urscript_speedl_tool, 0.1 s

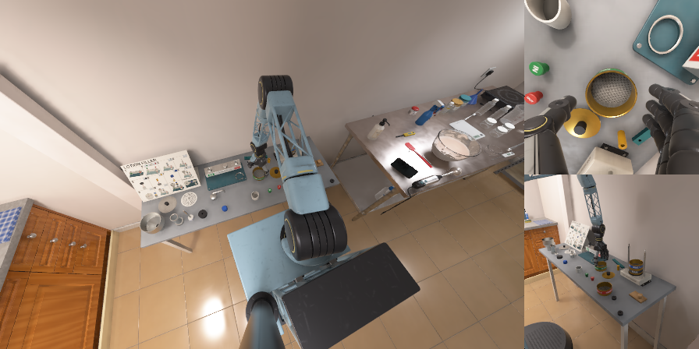R -22 1114 730, 0 100 0, -71 0 71, 122, tips 0 -74 176, 30 71 178, 0 72 178, -30 71 178. Camera 1201, 0 85 52, 100 0 0

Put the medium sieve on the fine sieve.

speedl(in_tool([0.009, -0.008, 0.053, 0.00, 0.00, 0.00]), a=5)
rq_move(52)
set_thumb([0.000, 0.018, 0.004])
set_index([0.000, -0.022, 0.001])
set_middle([0.000, 0.000, 0.000])
set_ring([0.000, 0.000, 0.000])
